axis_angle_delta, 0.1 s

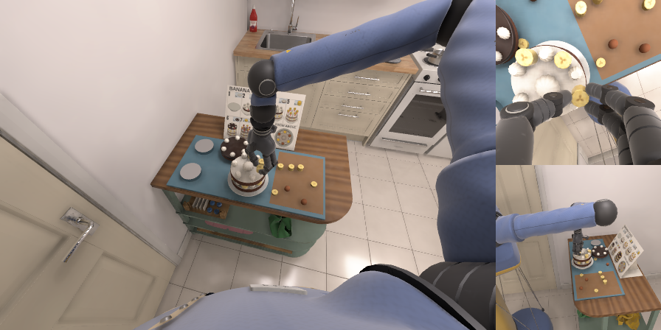R 608 -128 1025, 0 -1 -100, -78 -63 1, 19, tips 0 -21 176, 15 20 178, -15 21 178. Base. Head -8 51. Camera 133 -15 1636, 62 -8 -78, -14 -99 0

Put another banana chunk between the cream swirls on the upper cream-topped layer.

position: -0.1 0.2 -0.4; rotation: 0.92 0.15 -0.35 0.4; gripper: 0.4; thumb: 0.0 0.5 -0.2; index: 0.0 -0.2 -0.1; middle: 0.0 -0.6 -0.2
base: 0.0 0.0 0.0
